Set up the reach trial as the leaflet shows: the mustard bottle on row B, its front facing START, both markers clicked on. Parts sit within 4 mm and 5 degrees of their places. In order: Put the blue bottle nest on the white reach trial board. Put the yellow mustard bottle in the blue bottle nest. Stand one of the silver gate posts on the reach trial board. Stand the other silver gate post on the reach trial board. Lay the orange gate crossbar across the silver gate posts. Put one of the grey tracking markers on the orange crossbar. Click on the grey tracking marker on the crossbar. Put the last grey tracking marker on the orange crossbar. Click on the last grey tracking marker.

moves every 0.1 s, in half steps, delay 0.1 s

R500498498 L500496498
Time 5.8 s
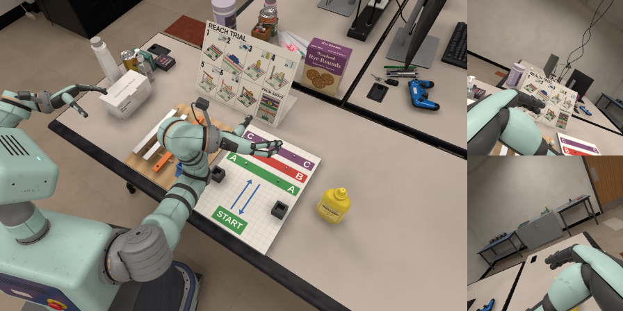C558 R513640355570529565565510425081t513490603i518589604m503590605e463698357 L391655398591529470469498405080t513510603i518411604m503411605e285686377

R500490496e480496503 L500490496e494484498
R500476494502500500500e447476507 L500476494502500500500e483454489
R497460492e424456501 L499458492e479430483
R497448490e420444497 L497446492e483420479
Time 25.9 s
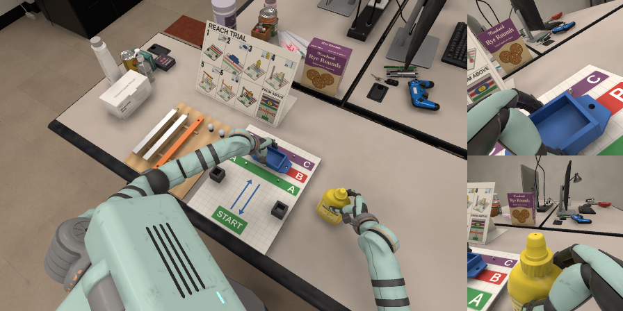C558 R571712340446571545564500577045t513509605i517566605m503566605e579692228 L523730392526595483445500417061t512497604i517423605m503423605e433686344

L498508498
L498508498
L498504498
hold
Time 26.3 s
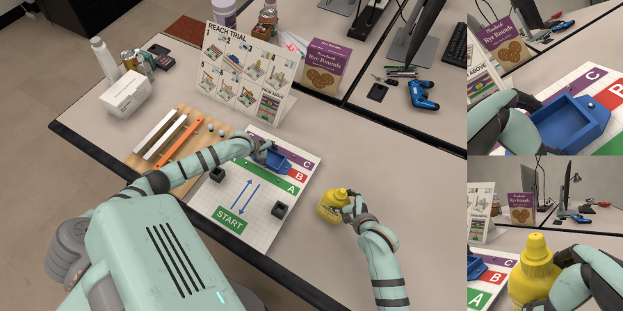C558 R571712340446571545564500577045t513509605i517566605m503566605e579692228 L523732392526595483445500417061t512497604i517423605m503423605e434687344

hold
L498498500t501478499i500515500m500508500
Lt499500500i500501500m500501500
Lt500501500i500499500m500499500
Lt500501500i500498500m500498500
L498498498t500501500i500498500m500498500
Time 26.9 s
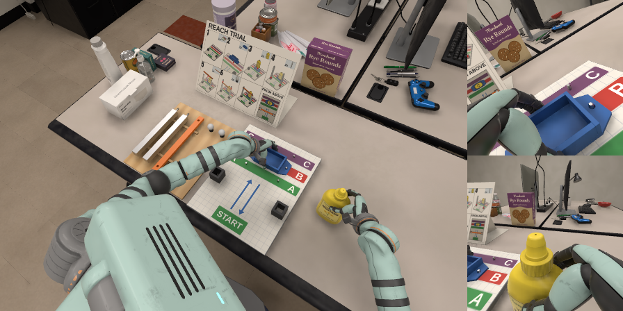C558 R571712340446571545564500577045t512509605i517566605m503566605e579692228 L524733392526595483445500417066t512500604i517421605m503421605e434687344

Lt500501500i500497500m500497500
Lt500508500i500492500m500492500
Lt500511499i500492499m500491500
Lt500508499i500494499
hold
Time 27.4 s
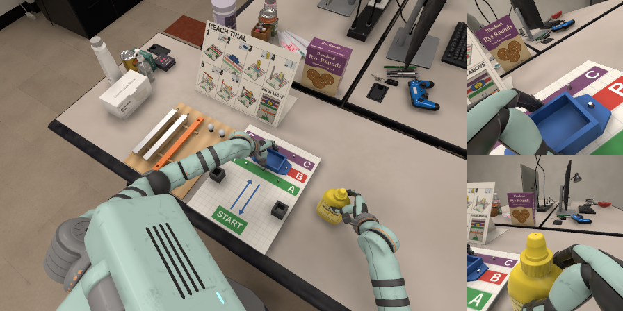C558 R571712340446571545564500577045t512509605i517566605m503566605e580692228 L524733392526595483445500417080t512508604i517414605m503414606e434687344

hold
hold
Lt500499500
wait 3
R498484498 L492480501t500493501i500502501m500502500
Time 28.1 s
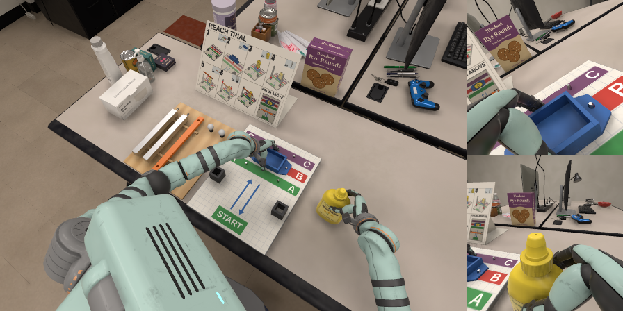C558 R571712340446571545564500577045t512509605i517566605m503566605e580692228 L524733392526595483445500417080t512510603i517411604m503411605e434687344

R496470502 L486460505t500487501i500508501m500508500e485486515
R481454519 L467450510500496500500t500484501i500512501m500511500e469484518
R464444534500498500500 L447448519500490500500t500487500i500512500m500511500
R449446551500496500500 L426458523500478500500t500488500i500511500m500512500
